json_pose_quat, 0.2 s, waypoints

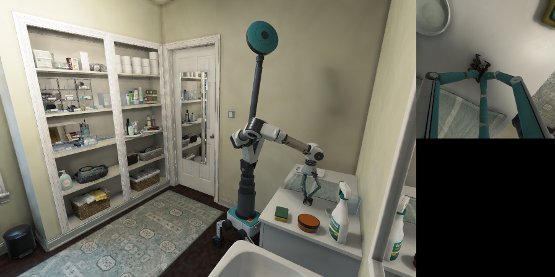R 566 -164 54, -3 -1 -100, -97 -23 3, 10, tips 0 -24 196, 3 -4 199, -3 -4 199. Base. Camera 1004 -1326 703, -73 63 -26, 65 76 0
{"arm": {"position": [0.566, -0.164, 0.054], "rotation": [0.014, 0.786, -0.618, -0.009], "gripper": 0.010, "thumb": [0.000, -0.024, 0.196], "index": [0.003, -0.004, 0.199], "middle": [-0.003, -0.004, 0.199]}, "base": [0.000, 0.000, 0.000]}

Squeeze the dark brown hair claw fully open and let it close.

{"arm": {"position": [0.567, -0.164, 0.052], "rotation": [0.016, 0.786, -0.618, -0.011], "gripper": 0.046, "thumb": [0.000, -0.005, 0.191], "index": [-0.036, -0.021, 0.175], "middle": [0.036, -0.021, 0.175]}}
